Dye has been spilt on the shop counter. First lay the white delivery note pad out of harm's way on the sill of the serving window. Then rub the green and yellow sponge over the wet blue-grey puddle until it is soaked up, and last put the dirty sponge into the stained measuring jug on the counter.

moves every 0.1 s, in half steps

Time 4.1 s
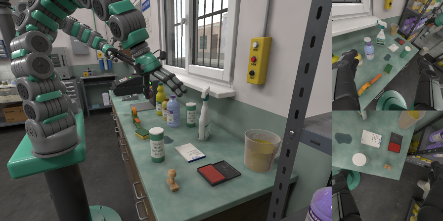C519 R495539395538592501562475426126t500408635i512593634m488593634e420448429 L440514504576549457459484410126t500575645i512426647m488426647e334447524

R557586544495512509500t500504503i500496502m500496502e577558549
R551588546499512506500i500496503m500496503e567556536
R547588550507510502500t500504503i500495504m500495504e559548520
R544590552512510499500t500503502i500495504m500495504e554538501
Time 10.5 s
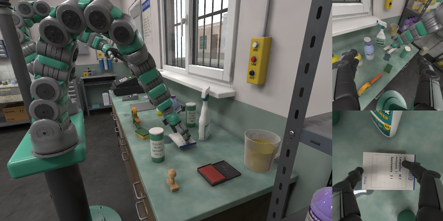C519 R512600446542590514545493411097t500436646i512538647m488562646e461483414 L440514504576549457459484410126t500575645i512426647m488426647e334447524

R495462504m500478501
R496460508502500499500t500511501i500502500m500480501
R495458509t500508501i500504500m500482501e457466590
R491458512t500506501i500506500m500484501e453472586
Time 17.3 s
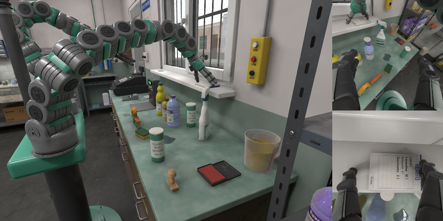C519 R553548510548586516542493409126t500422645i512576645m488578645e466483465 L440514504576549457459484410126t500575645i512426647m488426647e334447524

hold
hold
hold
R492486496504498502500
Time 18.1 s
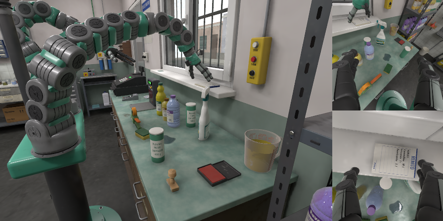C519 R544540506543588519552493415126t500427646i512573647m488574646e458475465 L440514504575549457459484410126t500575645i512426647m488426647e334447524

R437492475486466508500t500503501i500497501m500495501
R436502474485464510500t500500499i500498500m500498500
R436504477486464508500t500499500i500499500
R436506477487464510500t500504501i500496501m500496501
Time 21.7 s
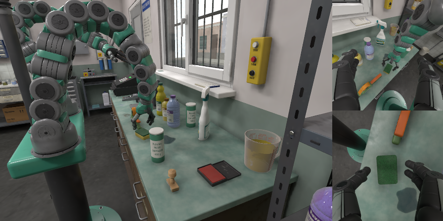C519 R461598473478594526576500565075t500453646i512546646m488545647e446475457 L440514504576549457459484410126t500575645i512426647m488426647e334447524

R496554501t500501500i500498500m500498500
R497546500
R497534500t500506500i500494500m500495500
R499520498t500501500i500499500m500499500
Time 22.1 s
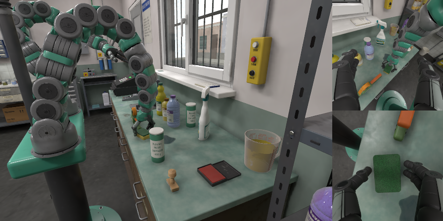C519 R461607473478594526576500565068t500457646i512542646m488542647e453482455 L440514504576549457459484410126t500575645i512426647m488426647e334447524

R500506500500500500500t500507500i500495500m500495500e501506507
Rt500499500i500501500m500501500
Rt500499500m500501500
Rt500503500i500497500m500497500
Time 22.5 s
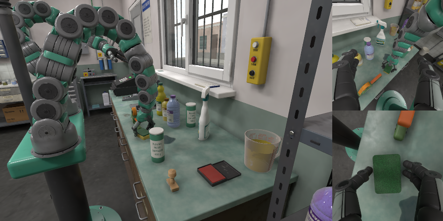C519 R461607473478594526576500565067t500458646i512541646m488542647e453483456 L440514504576549457459484410126t500575645i512426647m488426647e334447524

Rt500510500i500491500m500491500
Rt500512500i500488500m500488500
Rt500502500i500498500m500498500
Rt500507498i500495499m500495499
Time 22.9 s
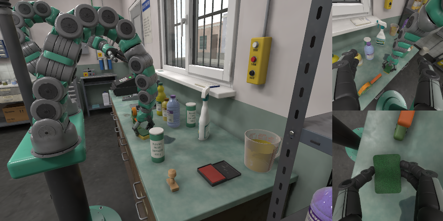C519 R461607473478594526576500565052t500465646i512534647m488535647e453483456 L440514504576549457459484410126t500575645i512426647m488426647e334447524

Rt500512497i500491498m500491498
Rt500515497i500488498m500488498
Rt500513497m500489498
Rt500511498i500491499m500490499
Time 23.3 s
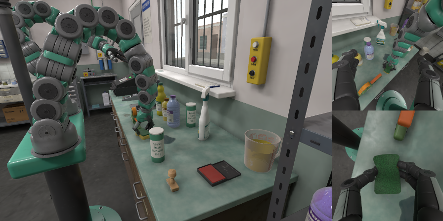C519 R461607473478594526576500565036t500475644i512527645m488528646e453483456 L440514504576549457459484410126t500575645i512426647m488426647e334447524

hold
Rt500506499i500495499m500494499
R500498500t500503500i500496500m500496500
R502484499500502500500t500502500i500498500m500497500
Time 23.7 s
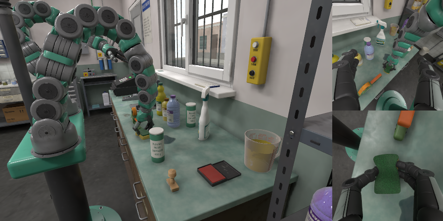C519 R461607473478594526576500565034t500475645i512526646m488527646e453482456 L440514504576549457459484410126t500575645i512426647m488426647e334447524

R506466498500506500500t500499500i500500501m500499500
R515462496497516500500t500498500i500501500m500499500
R521468494497526500500t500499500m500499500
R528480493497532500500i500499500
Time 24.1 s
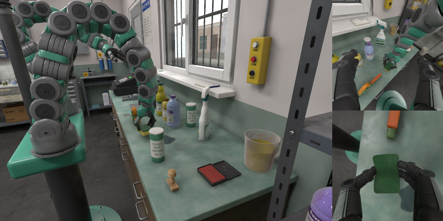C519 R464599472482594527584500554042t500470646i512528647m488529647e448478456 L440514504576549457459484410126t500575645i512426647m488426647e334447524

R532490492499536498500t500503499
R531498491499536498500t500509498i500494499m500494499
R531500491499536498500t500514497i500490498m500490498
R531502491499536498500t500514496i500489497m500489497
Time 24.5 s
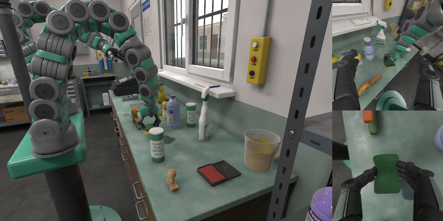C519 R471599470490595530596500529034t500474645i512525646m488526647e448477453 L440514504576549457459484410126t500575645i512426647m488426647e334447524

R532502492502538499500t500513496i500490497m500489497
R531506491502538499500t500508498i500493499m500492498e509504485
R531510491503536500500t500504500i500496500m500495500e510508487
R528520493503532500500t500502500i500498500m500497500e521512481
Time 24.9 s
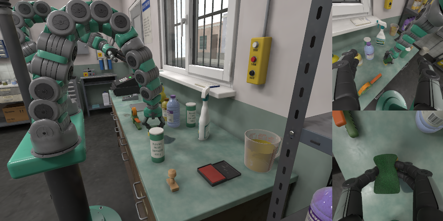C519 R478601469499594533600500503031t500475645i512523646m488524646e451478450 L440514504576549457459484410126t500575645i512426647m488426647e334447524

R526530495503528500500t500502500i500498500m500497500
R518536496502520499500i500498500m500497500
R506534498t500503500i500498500
R502524499t500503499i500498499m500497499
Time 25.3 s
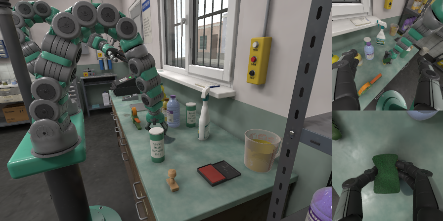C519 R481608468503594534600500491035t500473646i512525647m488526647e458482444 L440514504576549457459484410126t500575645i512426647m488426647e334447524

Rt500503499m500497499
Rt500503499
Ri500498500
R503502500500500500500m500497499
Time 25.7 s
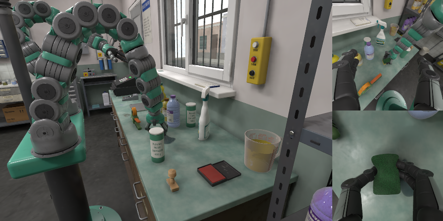C519 R481608468503594534600500491037t500472646i512526647m488526647e458483443 L440514504576549457459484410126t500575645i512426647m488426647e334447524

R519500498
R538500496t500505499i500496499
R550500496t500506499m500496499
R556502494t500507499i500495499
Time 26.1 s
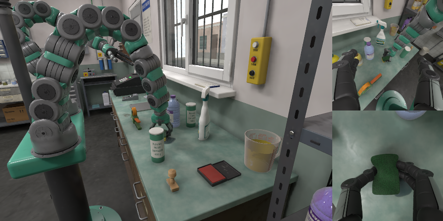C519 R489608467502594534600501491037t500471646i512525646m488526646e461484445 L440514504576549457459484410126t500575645i512426647m488426647e334447524

R561500493m500495499
R559500494
R559502494t500505499i500497500m500496500
R558502493m500497500
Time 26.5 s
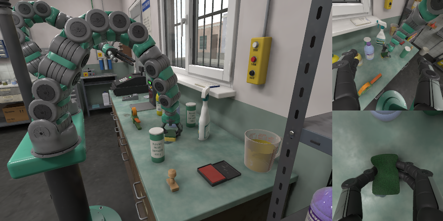C519 R502608466502594534600501491036t500472646i512525647m488525647e468487446 L440514504576549457459484410126t500575645i512426647m488426647e334447524

R537502479t500504499i500498500m500498500e519510488
R514500466
R485500474
R459500489t500504499
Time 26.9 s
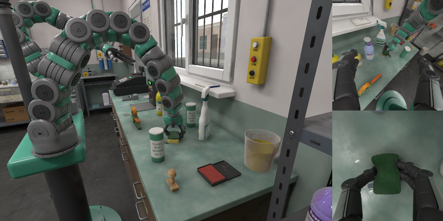C519 R503608461503594534600500491037t500472646i512526647m488526647e470488442 L440514504576549457459484410126t500575645i512426647m488426647e334447524

R443500502
R438502505m500497499
R442502507i500497499
R441502506
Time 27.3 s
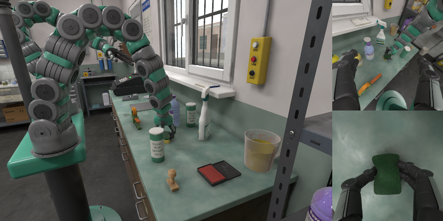C519 R490608462503594534600500491038t500472646i512526647m488527647e464485440 L440514504575549456459484410126t500575645i512426647m488426647e334447524

R443500502e472488494
R449500494t500506499i500495499m500494499e476490489
R472502481t500507499i500494499e490496485
R508502471m500493499
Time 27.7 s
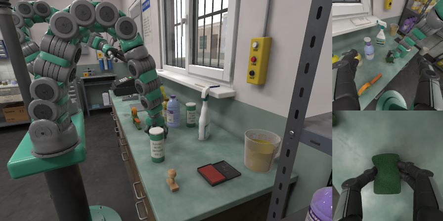C519 R482608459503594534600500491036t500473646i512526647m488526647e460482436 L440514504576549457459484410126t500575645i512426647m488426647e334447524

R537502473t500506499m500495499
R554500485t500505499i500496499
R559502491t500504499i500497499m500497499
R561502493
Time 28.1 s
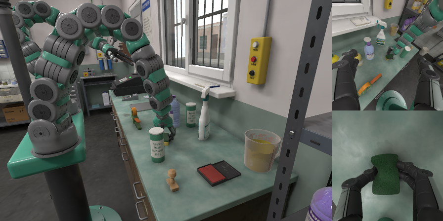C519 R493608456502594534600501491035t500472646i512525646m488525647e464484437 L440514504576549457459484410126t500575645i512426647m488426647e334447524

R562500495t500504499i500498500m500498500
R561500493t500504499
R553488496i500498500
R542472498t500504499
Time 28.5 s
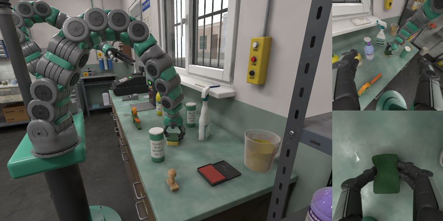C519 R504606455502594534600501491037t500472646i512526647m488527647e470487438 L440514504576549457459484410126t500575645i512426647m488426647e334447524

R523460497m500497499
R510458500
R501472502
hold
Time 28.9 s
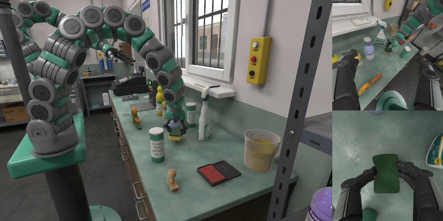C519 R506599455503594534600500491038t500471646i512526647m488527647e467483439 L440514504576549457459484410126t500575645i512426647m488426647e334447524

hold
Rt500505499m500496499
R500500497
R507494489498506501500
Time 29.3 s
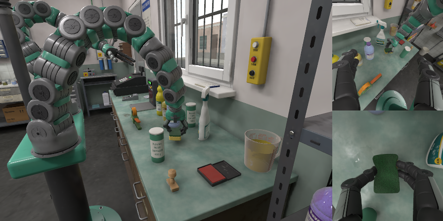C519 R506599455503594534600500490038t500471646i512526647m488527647e467483438 L440514504576549457459484410126t500575645i512426647m488426647e334447524

R513486477498512501500e494496502
R520474464497520502500e492490496
R527466451495526504500
R533458441495532504500
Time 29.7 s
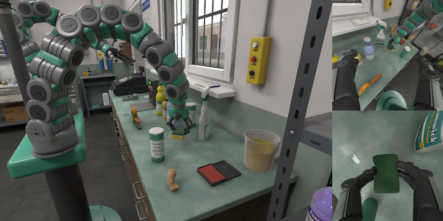C519 R511593446506595531597502474038t500471646i512526647m488527647e466481437 L440514504576549457459484410126t500575645i512426647m488426647e334447524

R538454435494534502500
R542452434494536502500
R541454432495536504500
R540456435495538504500
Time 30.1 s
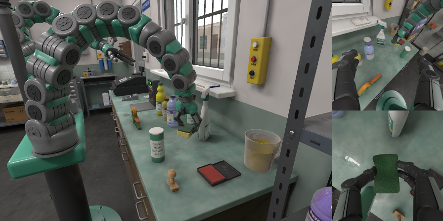C519 R520583431511596525586503450038t500471646i512526647m488527647e466477431 L440514504576549457459484410126t500575645i512426647m488426647e334447524

R546456436496538501500
R549460436497536500500
R552464436497536500500
R557464440497536500500
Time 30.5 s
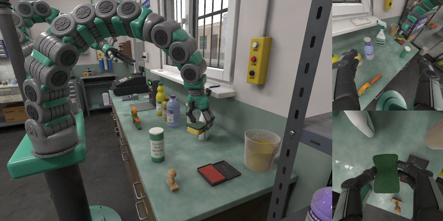C519 R531575418516597518569502428038t500471646i512526647m488527647e468475424 L440514504576549457459484410126t500575645i512426647m488426647e334447524

R558466441499538498500
R565468444498538497500
R571472444498536497500
R578478447500536497500
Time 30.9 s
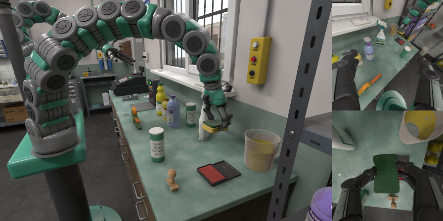C519 R546568406521597512547500412038t500471646i512526647m488527647e474476415 L440514504576549457459484410126t500575645i512426647m488426647e334447524

R583482450502536496500
R580488460501532494500
R575496469501526494500e538542445
R561498480501520494500
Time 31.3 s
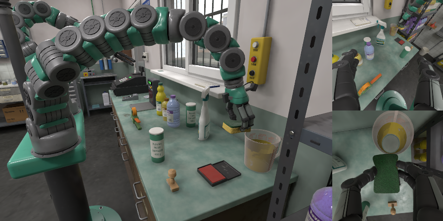C519 R563565397525597507526500404038t500471646i512526647m488527647e483483401 L440514504576549457459484410126t500575645i512426647m488426647e334447524

R541502488502514496500
R522504495
hold
hold
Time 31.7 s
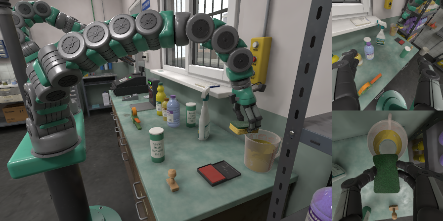C519 R567566396527596506522500403038t500471646i512526647m488527647e486487397 L440514504576549457459484410126t500575645i512426647m488426647e334447524

hold
R518500504500500497500
R538502506501500494500
R557506508501500494500
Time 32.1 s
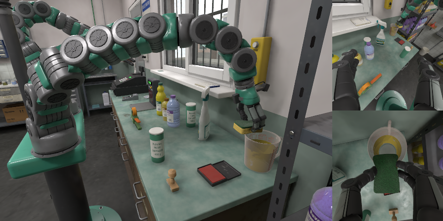C519 R572566397529596506522500403038t500471646i512526647m488527647e488489395 L440514504576549457459484410126t500575645i512426647m488426647e334447524

R570510511502500493500
R568516512501500492500e548566477
R557524508502500493500
R535532506501500494500
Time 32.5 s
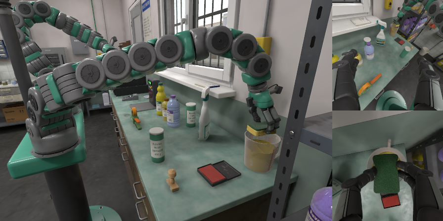C519 R585570399532594508522500403038t500471646i512526647m488527647e499502391 L440514504576549457459484410126t500575645i512426647m488426647e334447524

R514536502
R503532500t500504499i500498499m500497499
R500532503t500501500i500501500m500500499
R498530504t500499500i500503500m500502500
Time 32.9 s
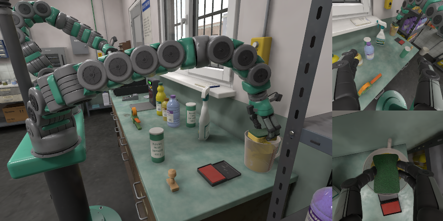C519 R586577399533594507522500402041t500470646i512528647m488528647e500506392 L440514504576549457459484410126t500575645i512426647m488426647e334447524

R501526504
R500514503t500500499i500501499
hold
R500500500t500503499m500498499
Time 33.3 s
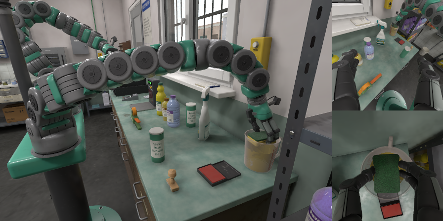C519 R586580400534594507522500402046t500467646i512531647m488531647e500507392 L440514504576549457459484410126t500575645i512426647m488426647e334447524

Rt500502499
Rt500504499i500497500m500496499
Rt500501500i500500499m500499500
Rt500496500i500505500m500504500
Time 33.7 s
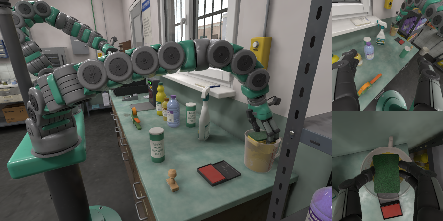C519 R586580400534594507522500402047t500467646i512531646m488531647e500507392 L440514504576549457459484410126t500575645i512426647m488426647e334447524

Rt500493500i500508500m500508500
Rt500494500i500507501m500507500
Rt500496500i500504500m500505500
hold
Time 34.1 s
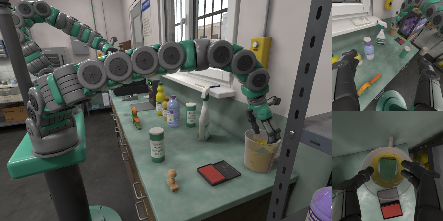C519 R586580400534594507522500402061t500460646i512538647m488538647e500507392 L440514504576549457459484410126t500575645i512426647m488426647e334447524

hold
hold
hold
R494482499
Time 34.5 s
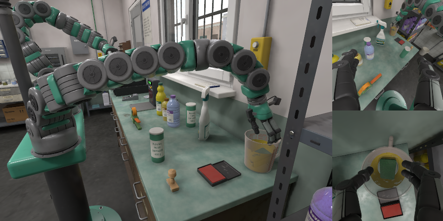C519 R586580400533594507522500402062t500459646i512539647m488539647e500507392 L440514504576549457459484410126t500575645i512426647m488426647e334447524

R485460497e486476496
R471444492e471456495
R457440491e457436503
R446440489
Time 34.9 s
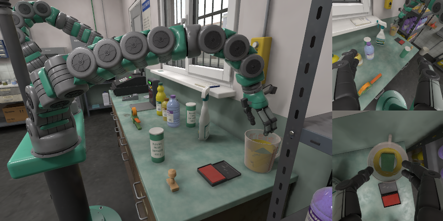C519 R579568399534594507522499402062t500459646i512539647m488539647e494497392 L440514504576549457459484410126t500575645i512426647m488426647e334447524

R439448484
R446454486
R458466492
R475478497
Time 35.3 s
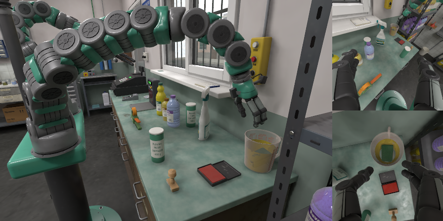C519 R569559396534594507522499402062t500459646i512539647m488539647e483484397 L440514504575549457459484410126t500575645i512426647m488426647e334447524

R490492497
R500496500
hold
hold
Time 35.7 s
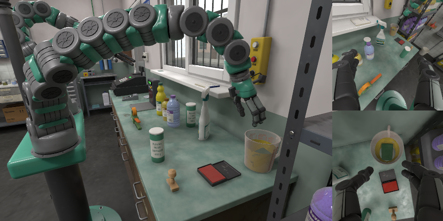C519 R568559396534594507522500402062t500459646i512539647m488539647e482483398 L440514504576549457459484410126t500575645i512426647m488426647e334447524

hold
hold
hold
hold
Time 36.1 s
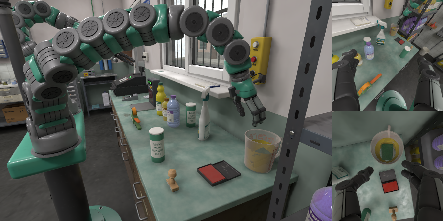C519 R568559396534594507522500402062t500459646i512539647m488539647e482483397 L440514504576549457459484410126t500575645i512426647m488426647e334447524

hold
hold
hold
hold
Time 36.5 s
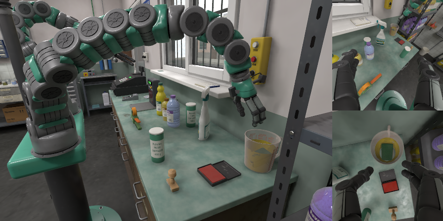C519 R568559396534594507522500402062t500459646i512539647m488539647e482483397 L440514504576549457459484410126t500575645i512426647m488426647e334447524

hold
hold
hold
hold
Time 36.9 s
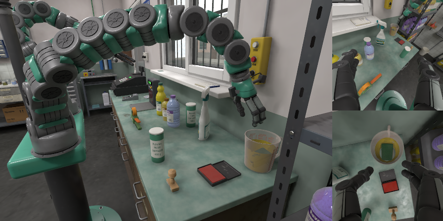C519 R568559396534594507522500402062t500459646i512539647m488539647e482483397 L440514504576549457459484410126t500575645i512426647m488426647e334447524

done
